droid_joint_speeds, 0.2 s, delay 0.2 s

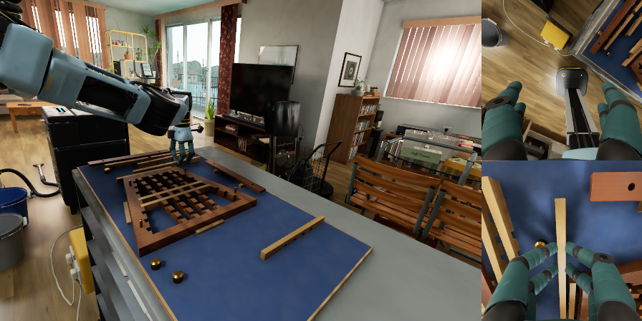R joints 63 30 -60 57 -118 90 -36, 596 -265 39, 0 0 -100, -55 -84 0, 6, tips 19 -11 130, 19 11 131, -19 11 130, -19 -11 131. L joints 119 47 -93 115 -64 98 -20, 385 144 308, 0 0 -100, 0 -100 0, 112, tips 19 66 131, 19 -66 131, -19 -66 131, -19 66 131. Torso joints 748. Base. Camera -172 -666 372, 91 21 -35, 25 -97 8

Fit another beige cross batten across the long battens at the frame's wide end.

[-0.14, 0.58, 0.13, 0.81, 0.18, 0.23, 0.17, 1.00, 0.000, 0.000, 0.000, 0.000, 0.000, 0.000, 0.000, 0.000, 0.000, 0.000, 0.000, 0.000, 0.00, 0.00, 0.00, 0.00, 0.00, 0.00, 0.01, 0.00, 0.000, 0.000, 0.000, 0.000, 0.000, 0.000, 0.000, 0.000, 0.000, 0.000, 0.000, 0.000, 0.000, 0.000, 0.000, 0.00]
